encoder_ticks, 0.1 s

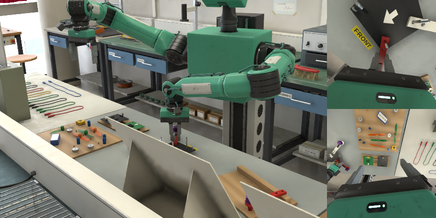R joints 144 59 -126 96 -64 100 -149, 536 -414 326, 0 0 -100, 0 -100 0, 110. L joints 93 15 -101 111 89 -79 -54, 449 -31 27, 0 -1 -100, 51 -86 0, 17. Torso joints 593. Base. Camera 1688 825 680, -76 -56 -33, -58 81 -4
3684,2716,616,3137,1324,3182,350,110,3103,2221,895,3309,3057,1153,1437,17,593,0,0,2048

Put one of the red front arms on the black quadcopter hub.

3684,2716,616,3137,1324,3182,350,110,3103,2221,895,3308,3058,1152,1436,30,593,0,0,2048
